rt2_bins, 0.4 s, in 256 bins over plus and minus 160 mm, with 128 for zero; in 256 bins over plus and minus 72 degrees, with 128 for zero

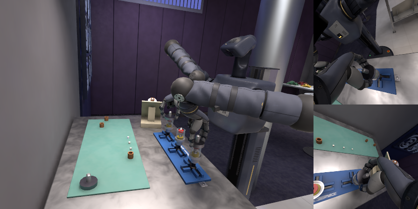R 405 -27 987, 1 1 -100, 77 -64 0, 45, tips 14 16 124, 24 75 125, 6 76 125, -10 43 56, -22 42 51. L 416 241 987, 0 -1 -100, 89 45 0, 44, tips 14 -16 124, 25 -76 125, 6 -75 125, -10 -43 56, -22 -42 51. Base. Camera 777 749 1281, -35 -90 -27, -94 34 8

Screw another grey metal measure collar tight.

0 127 128 128 128 128 85 175 128 128 128 128 128 128 128 128 128 128 128 128 128 128 128 128 128 128 128 128 83 177 128 128 128 128 128 128 128 128 128 128 128 128 128 128 128 128 128 128
